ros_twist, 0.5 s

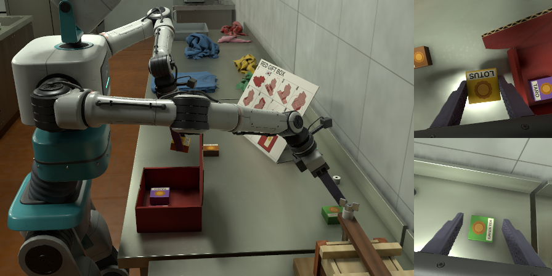R 762 -184 84, 57 -2 -82, -3 -100 0, 76. L 350 115 129, 20 1 -98, -17 -98 -5, 57. Base. Camera 284 -1289 750, 10 91 -40, 99 -11 -1

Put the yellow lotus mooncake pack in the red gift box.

right_twist: {linear: {x: 0.000, y: 0.000, z: 0.000}, angular: {x: 0.00, y: 0.00, z: 0.00}}
right_gripper: {position: 0.076}
left_twist: {linear: {x: -0.015, y: -0.225, z: -0.006}, angular: {x: -0.07, y: -0.27, z: 0.13}}
left_gripper: {position: 0.054}
cmd_vel: {linear: {x: 0.000, y: 0.000}, angular: {z: 0.000}}
